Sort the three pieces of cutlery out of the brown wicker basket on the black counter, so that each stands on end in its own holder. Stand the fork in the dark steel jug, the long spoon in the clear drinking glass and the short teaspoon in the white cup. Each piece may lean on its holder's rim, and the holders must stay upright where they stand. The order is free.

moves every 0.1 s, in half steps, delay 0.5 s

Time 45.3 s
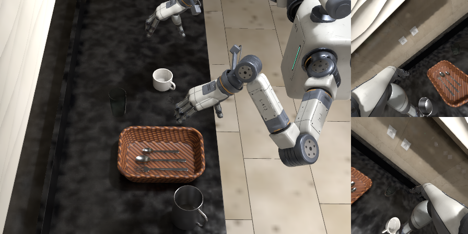C548 R509768586500600500400500500096t515488623i521606624m504606625r487607622l472604602e569743639 L532752478501600500600499500096t515512623i521394624m504394625r487393622l472396602e595746443

hold
Lm500502500
Li498500500m500519499r500511501l500502501
Li496500500m500544485r500542494l502524507
Li495500500m501554462r502563467l506554496
Lm502539457r503549448l507560468
Li498500500m502516471r502521458l505536455
Ll501510466
Lm500501494l500499485
Lm500500495r500500498
R500504500 L500504500r500500498l500499497
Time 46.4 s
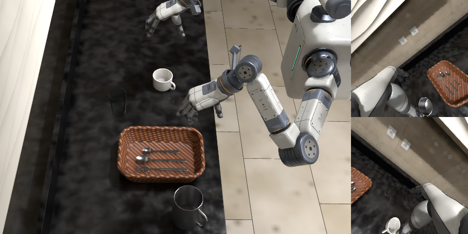C548 R509768586500600500400500500096t515488623i521606624m504606625r487607622l472604602e569743639 L532752478501600500600499500075t515512623i517395624m505448598r489451601l476440605e595746443

R500514500e500514500 L500514500r500500498e500514500
R500526500e500528500 L500526500r500500498e498528500
R500538500e500540500 L500538500l501500500e498540502
R500546500e502542500 L500548500r500499499e506542499
R500546500e502538502 L500546500r500499499e508536497
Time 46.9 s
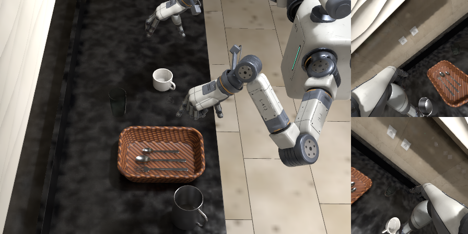C548 R509768586500600500400500500096t515488623i521606624m504606625r487607622l472604602e569743639 L532752478501600500600499500072t515512623i515394624m506456575r490461569l478461561e595746443

R500540500e500538502 L500540498e502536498
R500542500e500542500 L500540500e500542500
R500540500e500540500 L500540502e500540500
R500538500e500538500 L500540500e500538500
R500540500e500540500 L500540500e500540500
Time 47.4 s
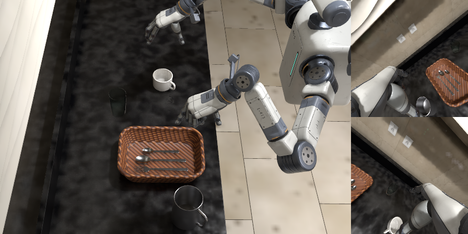C548 R509778586500600500400500500096t515488623i521606624m504606625r487607622l472604602e570752639 L532762478501600500600499500072t515512623i515394624m506456574r490460567l479461560e596755443

R500538500e500540500 L500538500e498540502
R500536500e500538500 L500536500e498538500
R500540500e500540500 L500540500e500540500
R500538500e500538500 L500538500e498540500
R500542500e500542500 L500542500e500542500
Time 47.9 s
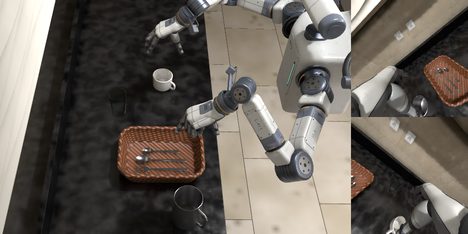C548 R509789586500600500400500500096t515488623i521606624m504606625r487607622l472604602e570763639 L532773478501600500600499500072t515512623i515394624m506456574r490460566l479461560e596766443

R500542500e500544500 L500542500e500542500
R500536500e498540500 L500534500e496540501
R500522500e498528498 L500522500e492532503
hold
hold
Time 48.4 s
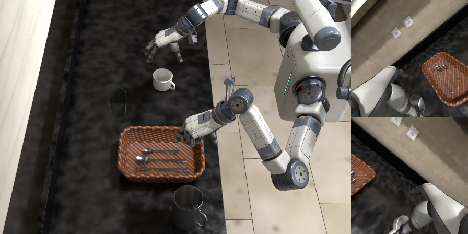C548 R509800586500600500400500500096t515488623i521606624m504606625r487607622l472604602e569774639 L532784478501600500600499500072t515512623i515394624m506456574r490460566l479461560e596777443

hold
hold
hold
L498518514500506500500t500494502i500506502
L496536528500514500500t500488502i500511502
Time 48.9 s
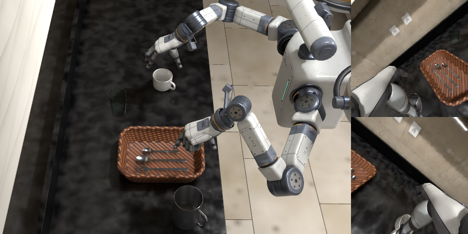C548 R509805586500600500400500500096t515488623i521606624m504606625r487607622l472604602e569780639 L532789478501600500600499500072t515512623i515394624m506456574r490460566l479461560e595783443

L495548536500520500500t500489501i500512501
L492554539500522500500t500490499i500511497
L492562541500526500500t500492495i500510491
L492566541500530500500t500490489i501513483
L495562536500532500500t501489484i501510486
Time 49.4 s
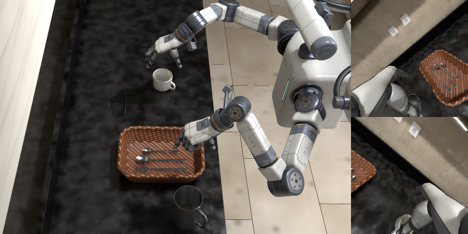C548 R509805586500600500400500500096t515488623i521606624m504606625r487607622l472604602e569780639 L532792480501600500600499497067t515509624i515398625m506456574r490460566l479461560e595784443

L495556532500534502500t501490487i501509492
L496550526502534502500t501488492i501509498
L495546521502534500500t500490497i500506499
L495542520500532500500t501491499i501505500
L497540520500532500500t499500500i500502499
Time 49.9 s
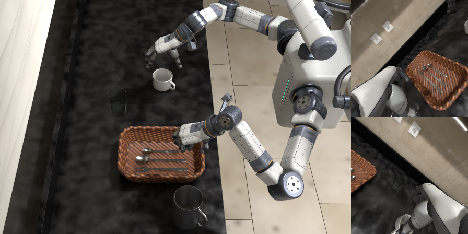C548 R509805586500600500400500500096t515488623i521606624m504606625r487607622l472604602e569780639 L530809491501600499595499470034t516488614i516423610m506456574r490460566l479461560e597791444

L498538516500534500500t500495498i501510496m500500498r500500497l500500498
L498534514500534500500t500499500i500502500m499500500r500500499l500501500
L498530512500532500500t501498500m500500501l500500501
L498530512500534500500t501495498i501504499m500500499l501500500
L499528510500534500500t501500500i500500501m500500501r500500501l500499500
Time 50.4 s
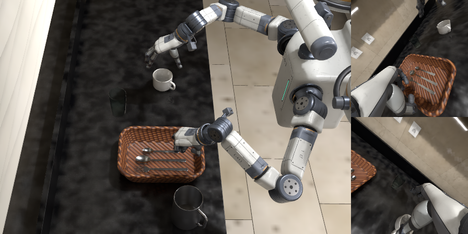C548 R509805586500600500400500500096t515488623i521606624m504606625r487607622l472604602e569780639 L529820497500600500583500445015t517474606i517432608m506456574r490460566l479461560e598796445

L499526508500534502500t500501501i499498501m500500501
L499524508500532502500m500500501
L499524508500534500500
L497522506500534500500l500501500
L497520506500534500500
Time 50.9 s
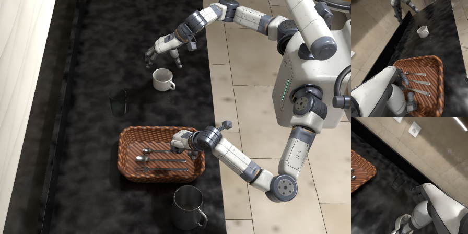C548 R509805586500600500400500500096t515488623i521606624m504606625r487607622l472604602e569780639 L528829501501600500559500419008t518470605i518438606m506457573r490460566l479461559e595801449

L499518504498532500500
L499518504498532500500
L500516502500530500500
L500512502500528500500
L500510500500524500500
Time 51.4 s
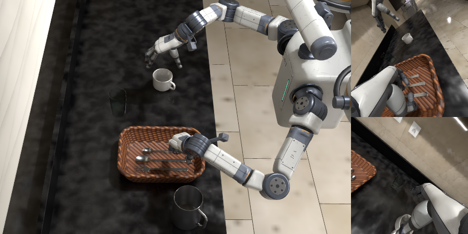C548 R509805586500600500400500500096t515488623i521606624m504606625r487607622l472604602e569780639 L528836502500600500531500405012t518472606i517434608m506457574r490460566l478461559e591803453

L500508500500518500500
hold
L500502500500502500500
hold
hold
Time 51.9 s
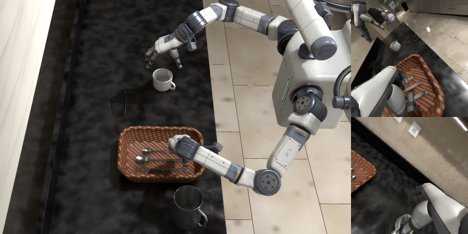C548 R509805586500600500400500500096t515488623i521606624m504606625r487607622l472604602e569780639 L528840503500600500504500400012t517472606i517434608m506457574r490460566l478461559e586804457

L504520499
L507540497500502500500
L505550497
L502548498
L500540500
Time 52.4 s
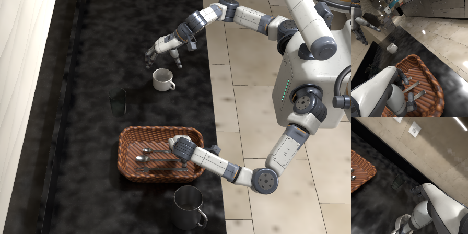C548 R509805586500600500400500500096t515488623i521606624m504606625r487607622l472604602e569780639 L528840503500600500500500400012t517472606i517434608m506457574r490460566l478461559e585804458

L500530500
L500520500
L500514500
hold
L500502500
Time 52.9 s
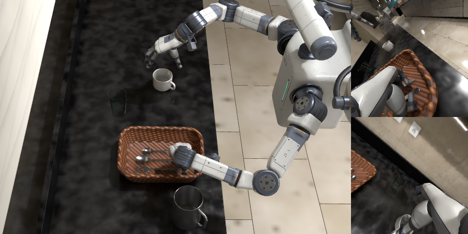C548 R509805586500600500400500500096t515488623i521606624m504606625r487607622l472604602e569780639 L529852503500600500500500400012t517472606i517434608m506457574r490460566l478461559e587808459

hold
hold
L500502500498500502500
L500506498
L500508498
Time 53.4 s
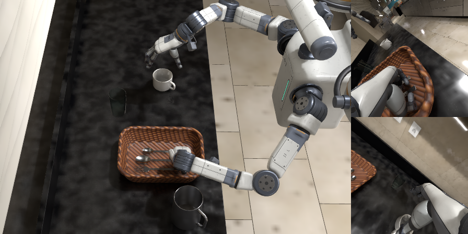C548 R509805586500600500400500500096t515488623i521606624m504606625r487607622l472604602e569780639 L529855503500600500500500400012t517472606i517434608m506457574r490460566l478461559e587809459

L498508498
L498510500
L500510500
L500510500
L500500500
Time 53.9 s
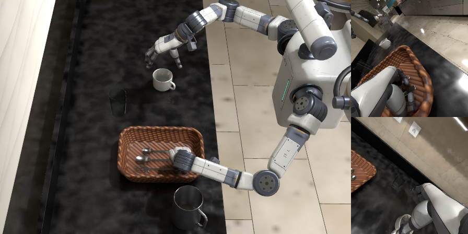C548 R509805586500600500400500500096t515488623i521606624m504606625r487607622l472604602e569780639 L529856502499600499500499400012t517472606i517434608m506457574r490460566l478461559e588809459

hold
hold
hold
hold
hold
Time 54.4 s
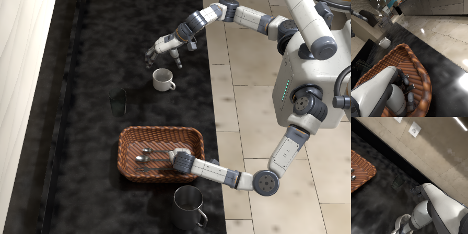C548 R509805586500600500400500500096t515488623i521606624m504606625r487607622l472604602e569780639 L529857502499600500500500400012t517472606i517434608m506457574r490460566l478461559e588810460

L500502500
L500504500
hold
L502504500
hold
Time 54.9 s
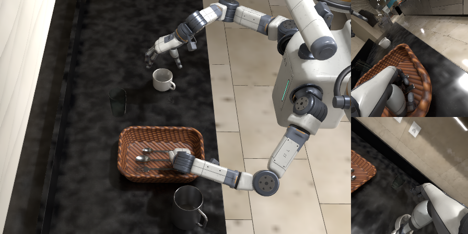C548 R509805586500600500400500500096t515488623i521606624m504606625r487607622l472604602e569780639 L529857502499600499500499400012t517472606i517434608m506457574r490460566l478461559e588810459

hold
L500508500t500495500i501505500
L500510500
hold
Lt500498500i500505500
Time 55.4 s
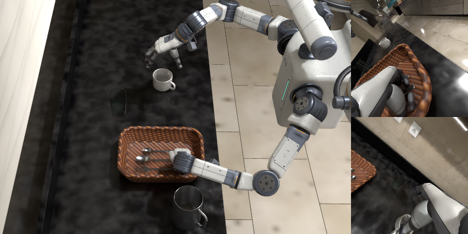C548 R509805586500600500400500500096t515488623i521606624m504606625r487607622l472604602e569780639 L529857502499600500500500400012t517472606i517434608m506457574r490460566l478461559e588810459

hold
Lt500498500i500505500
Lt500498500i500505501
Lt500498500
Lt500499498i500502498r500500499
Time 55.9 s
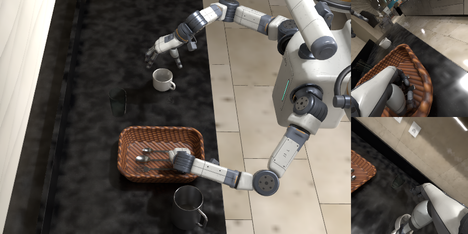C548 R509805586500600500400500500096t515488623i521606624m504606625r487607622l472604602e569780639 L528857503499600501500501400005t517467607i518437608m506457574r490460566l478461559e588810460

Lt501492494i502508494m500500497r500500497l501499498
Lt502485491i503513491
Lt502484491i503514491m500500497r500500497l501499497
Lt502483491i503516491m500500497r500500497
Lm500500497r500500497l500500498
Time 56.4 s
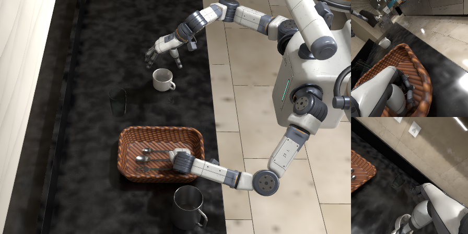C548 R509805586500600500400500500096t515488623i521606624m504606625r487607622l472604602e569780639 L529858503499600500500500400001t517466607i518442608m506457574r490460566l478461559e588810460

L502502498500502498500m500500497r500500497l500500498
L502488498499502490500m500500497r500500497l500500498
L500470498499502480500
L496450499500500472500t502483490m500500497r500499498l500499498
L497442504501498466500
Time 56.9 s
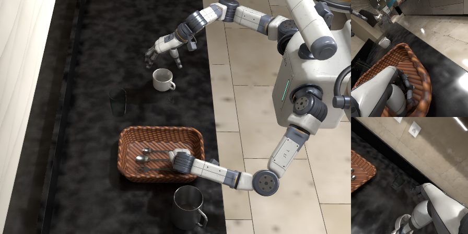C548 R509805586500600500400500500096t515488623i521606624m504606625r487607622l472604602e569780639 L528858503499600500500500400001t518465606i519442607m506457570r490460562l479460556e588810460

L499448518501488468500
L497458532502478472500m500499498r500499498l500499498
L496464540504472474500
L494466540503470476500
L493462537503470478500r499498499
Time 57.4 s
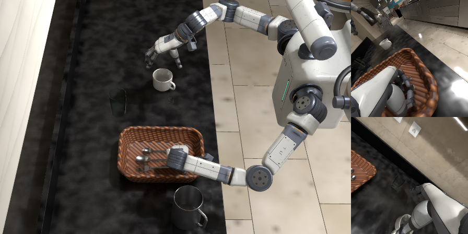C548 R509805586500600500400500500096t515488623i521606624m504606625r487607622l472604602e569780639 L529849502519598500499500400001t518465606i519443608m506457565r490459558l478459553e579806464

L491456535505468479500
L489448535507468479500
L488442531509468481500
L486432526511468481500
L487426522511468481500
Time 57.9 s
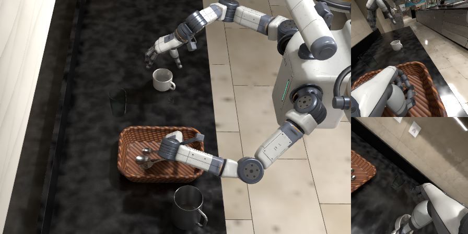C548 R509805586500600500400500500096t515488623i521606624m504606625r487607622l472604602e569780639 L529839511539592508521500402001t518465606i519443608m506456563r490458556l478458551e575805467

L487420518513470482500
L488414514513468482500
L491414505513468482500e503478482
L495410495514468484500
L500414484516468484500
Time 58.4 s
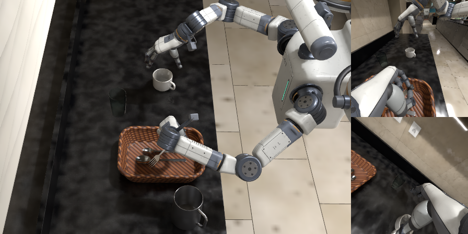C548 R509805586500600500400500500096t515488623i521606624m504606625r487607622l472604602e569780639 L526823520551581528549500413001t518465606i519443608m506456563r490457555l478458551e573803469

L504420474518470484500
L507430463518470486500
L511442451518468486500
L515460438520470489500
L517472424522470489500
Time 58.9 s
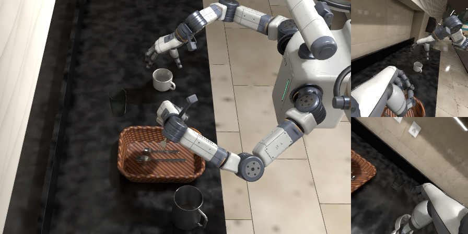C548 R509805586500600500400500500096t515488623i521606624m504606625r487607622l472604602e569780639 L524799523551568552572500431001t518465606i519443608m506456563r490457555l478458551e573797465

L519482410522470489500
L521486400522472491500
L522488392521474493500
L518492389519478495500
L514496387517480496500e548488477
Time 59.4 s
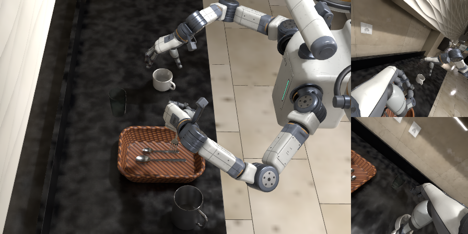C548 R509805586500600500400500500096t515488623i521606624m504606625r487607622l472604602e569780639 L526782508537549579590500457001t518465606i519443608m506456563r490457555l478458551e585797453

L511500393517482496500
L508502414512486498500
L502504442508488499500
L500504470
hold
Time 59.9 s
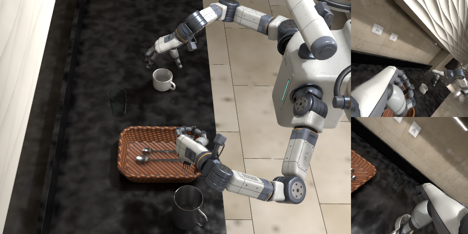C548 R509805586500600500400500500096t515488623i521606624m504606625r487607622l472604602e569780639 L530779483521533592598500478001t518465606i519443608m506456563r490457555l478458551e600797445

hold
hold
hold
L498516498494500499500
L496534497488500498500
